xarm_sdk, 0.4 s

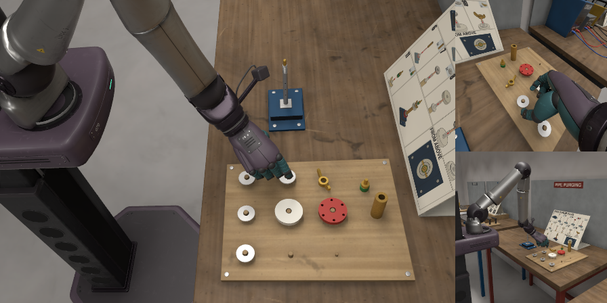R 512 -37 929, 33 19 -93, 50 -87 0, 31, tips 15 15 124, 15 79 125, 7 44 74, -10 40 66, -22 39 59. Base. Camera 519 -558 1689, -13 59 -80, 99 5 -13
arm.set_servo_cartesian([511.9, -36.9, 929.3, -179.8, -22.3, 29.8])
arm.set_gripper_position(279)
arm.move_thumb(15.1, 14.8, 124.3)
arm.move_index(14.8, 78.7, 125.3)
arm.move_middle(6.5, 43.8, 74.1)
arm.move_ring(-10.0, 40.2, 65.9)
arm.move_little(-21.6, 39.3, 59.2)
base.move(0.0, 0.0, 0.0)

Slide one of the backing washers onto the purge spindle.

arm.set_servo_cartesian([511.4, -43.8, 926.1, -179.9, -22.2, 28.9])
arm.set_gripper_position(281)
arm.move_thumb(15.2, 15.1, 124.3)
arm.move_middle(6.5, 43.9, 74.1)
arm.move_ring(-10.1, 40.1, 65.8)
arm.move_little(-21.4, 39.3, 59.3)
base.move(0.0, -0.1, 0.0)
